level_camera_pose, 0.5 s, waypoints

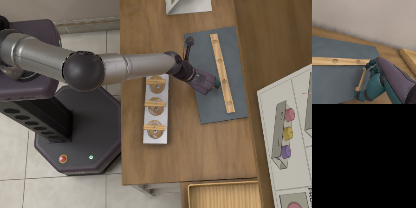R 95 1177 485, 9 98 19, 92 0 -40, 49, tips 15 4 124, 15 90 125, 6 45 63, -10 42 56, -22 42 51. Base. Camera 2010, -8 94 32, 100 8 0
R524794371509598519592500460049t500500500i500500500m500500500r500500500l500500500 B500500500

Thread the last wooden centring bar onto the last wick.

R524794372493598482592499462034t500510500i500491501r499500501
